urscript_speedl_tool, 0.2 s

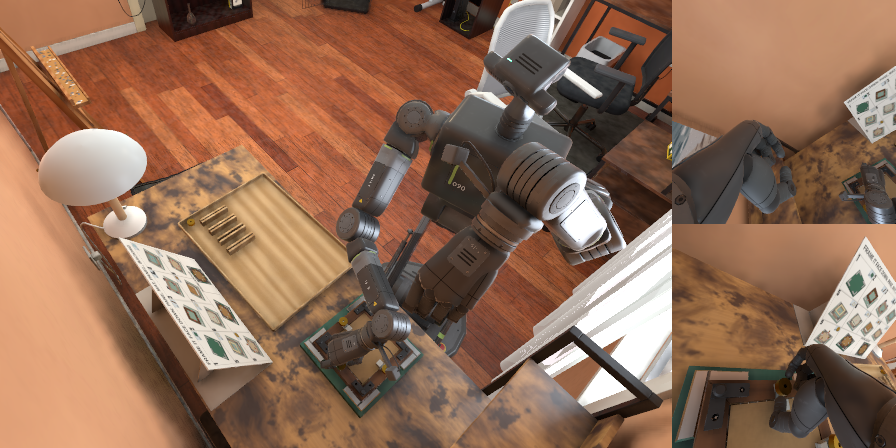R 107 1090 332, 0 100 0, -98 0 -19, 17, tips 17 24 107, 17 69 107, 6 44 69, -10 41 61, -22 41 54. L 176 524 258, 0 100 0, 75 0 66, 6, tips 17 -32 106, 18 -62 108, 6 -43 74, -10 -41 66, -22 -39 59. Base. Camera 1145, 7 81 59, 100 -8 0

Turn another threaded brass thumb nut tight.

speedl(in_tool([0.007, 0.008, -0.002, -0.03, 0.01, -1.82]), a=5) # right
rq_move(209) # right
set_thumb([0.000, 0.000, 0.000]) # right
set_index([0.000, 0.000, 0.000]) # right
set_middle([0.004, -0.003, 0.014]) # right
set_ring([0.001, 0.009, -0.001]) # right
set_little([0.000, 0.000, 0.000]) # right
speedl(in_tool([-0.003, 0.001, 0.000, 0.00, 0.00, 0.00]), a=5) # left
rq_move(240) # left
set_thumb([0.000, 0.000, 0.000]) # left
set_index([0.000, 0.000, 0.000]) # left
set_middle([0.000, 0.000, 0.000]) # left
set_ring([0.000, 0.000, 0.000]) # left
set_little([0.000, 0.000, 0.000]) # left
set_base([0.000, 0.000, 0.00])
